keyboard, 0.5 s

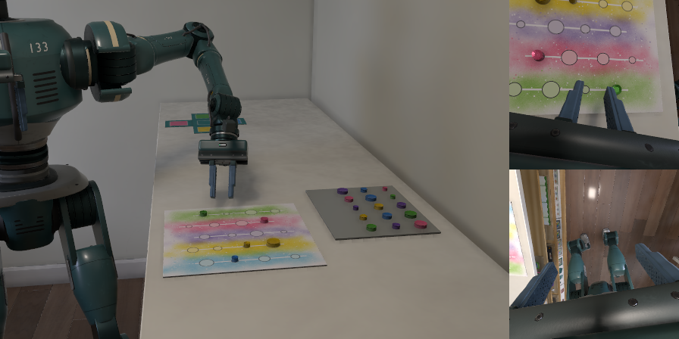R -446 229 880, 0 100 0, -90 0 -44, 110. L -76 459 1168, -3 82 -57, -100 1 5, 30. Base. Camera 510, 0 33 95, 100 0 0

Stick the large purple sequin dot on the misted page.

L> d75 r4 w30 q21 z9
